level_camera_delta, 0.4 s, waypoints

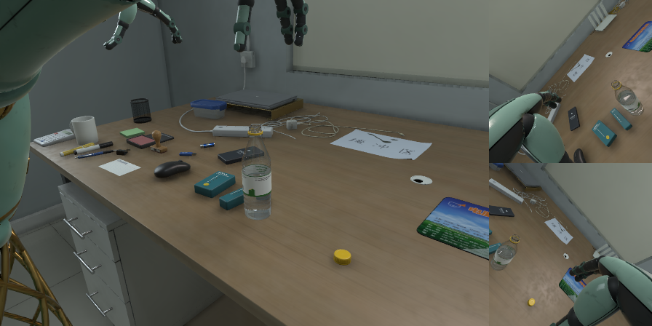R 29 26 433, 0 100 0, 70 0 72, 81, tips 13 -10 103, 20 89 104, 5 90 105. L -183 46 655, 0 100 0, -70 0 -72, 81, tips 12 31 89, 18 -110 90, 3 -111 91. Camera 421, -2 40 92, 100 4 0

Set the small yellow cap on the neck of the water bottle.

R523534512500500500485t500511501i500490501m500487500 L511528510491494483500t500492506i500509507m500508507
